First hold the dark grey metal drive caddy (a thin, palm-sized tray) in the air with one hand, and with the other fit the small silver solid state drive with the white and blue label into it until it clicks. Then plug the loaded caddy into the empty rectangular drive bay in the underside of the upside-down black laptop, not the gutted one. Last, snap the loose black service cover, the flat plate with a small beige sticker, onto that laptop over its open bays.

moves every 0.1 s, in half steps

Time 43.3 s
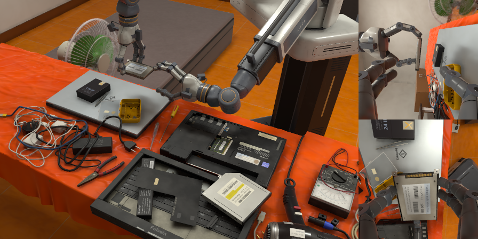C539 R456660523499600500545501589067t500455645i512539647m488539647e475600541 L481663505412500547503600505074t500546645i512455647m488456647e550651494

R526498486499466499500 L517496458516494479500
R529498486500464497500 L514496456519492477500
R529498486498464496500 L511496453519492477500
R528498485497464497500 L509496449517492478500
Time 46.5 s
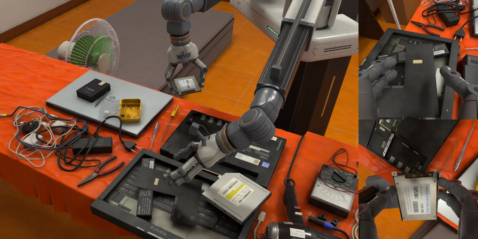C539 R503663496516599494403515483067t500455645i512539647m488539647e507603522 L494675418424564509520511597074t500546645i512455647m488455647e552631436

R528498487493464499500
R526498486493464499500
R525500488493464499500
R524500489493464499500
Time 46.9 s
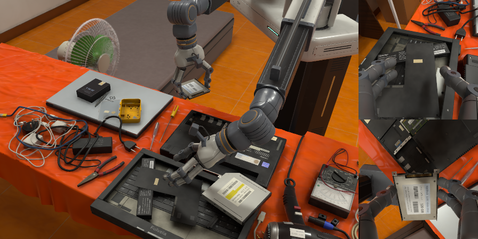C539 R509663493519598493413514454067t500455645i512539647m488539647e510604519 L494675418424564508520511597074t500546645i512455647m488455647e552631436

R524500489490464499500
R524502489490464499500
R526506489492466500500
R529512486492466500500
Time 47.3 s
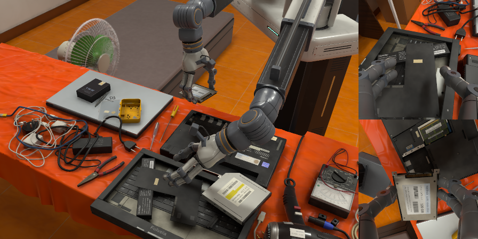C539 R515665490521597492428510431067t500455645i512539647m488539647e514605517 L494675418424564508520511597074t500546645i512455647m488455647e552631436

R533522484492464500500
R536532481492464500500
R535538483490466499500
R530540485490468499500
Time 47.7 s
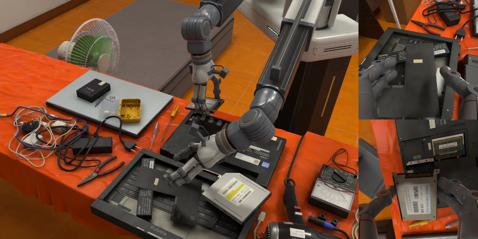C539 R521672486523597492446506416067t500455645i512539647m488539647e519611514 L494675418424564508520511597074t500546645i512455647m488455647e552631436

R522530491494476500500
R511512497
hold
hold
hold
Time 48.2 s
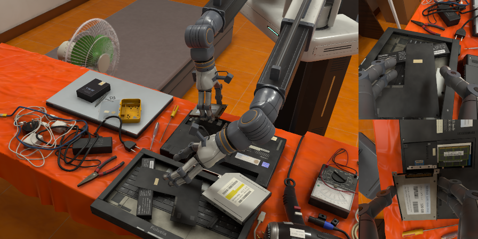C539 R524676484524597492456504410067t500455645i512539647m488539647e521615512 L494675418424564508520511597074t500546645i512455647m488455647e552631436

R498512496497502500500 L503514503
R498526490 L503530503
R500528492497502500500 L503532503497500500500
R501520496 L503526503
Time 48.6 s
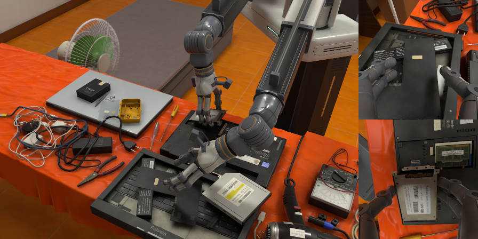C539 R524680483524597491455502411067t500455645i512539647m488539647e520619511 L495680418424564508520511597074t500546645i512455647m488455647e552636436

R500514500500502500500 L503520503
R499510501 L501514501
R497508503 L501512501
R499506504 L500512503
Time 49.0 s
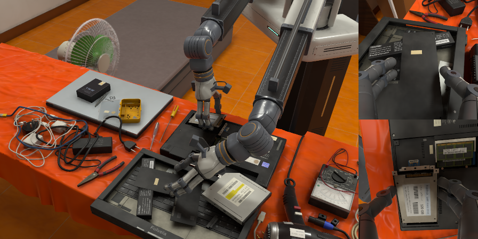C539 R523684482524597490454502411067t500455645i512539647m488539646e520622511 L495685418424564508520512597074t500546645i512455647m488455647e552640436

R499502504 L500510503
L500510503
hold
hold
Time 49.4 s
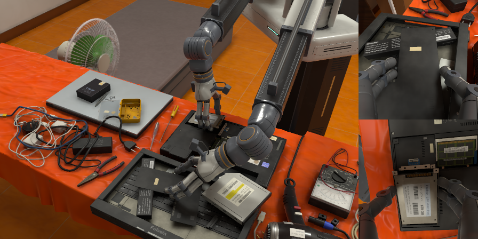C539 R523685482524597490454503411067t500455645i512539647m488539646e520622511 L495688418424564508520512597074t500546645i512455647m488455647e552642436

hold
R503498500
R504496498499500499500
R504496498496500496500
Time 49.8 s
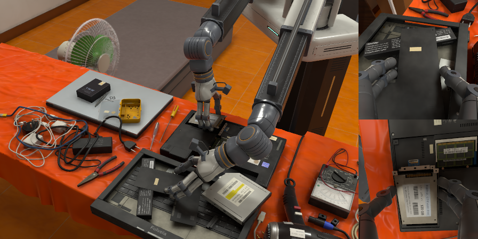C539 R524684482524596490454502411067t500455645i512539647m488539646e520622511 L495688418424564508520512597074t500546645i512455647m488455647e552642436

R504498498494500492500
R500498503494500489500
R495498506492500488500
hold
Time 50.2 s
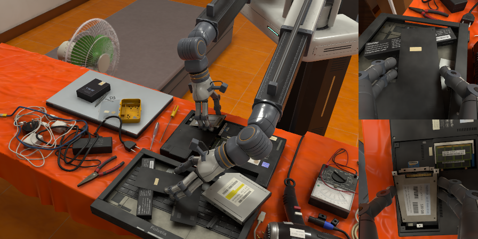C539 R523685482532594485454502411067t500455645i512539647m488539646e516624513 L495688418424564508520512597074t500546645i512455647m488455647e552642436

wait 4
R500498503
R500500503
hold
hold
R499498504
R497498506
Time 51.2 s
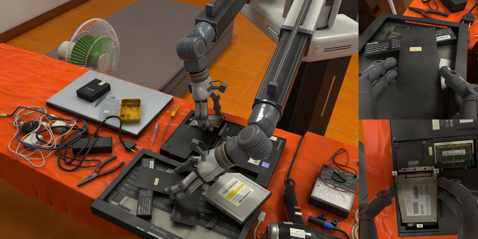C539 R523685482532594485454502411067t500455645i512539647m488539646e516624513 L495688418424564508520512597074t500546645i512455647m488455647e552642436

hold
hold
hold
R500500503t500515499i500488498m500488498 Lt500491500i500508500m500508500
Rt500499500i500499500m500499500 Lt500488500i500512500m500512500
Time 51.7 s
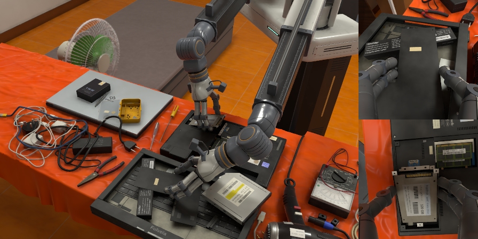C539 R523685482532594485454501411068t500454645i512539647m488539646e516624514 L495688418424564508520512597068t500543645i512459647m488458647e552642436

Rt500499500i500501500m500501500 Lt500497500i500512500m500507500
Rt500498500i500503500m500503500 Lt500503500i500512500m500498500
Rt500497500i500504500m500504500 Li500512500
Lt500497500i500501500m500502500
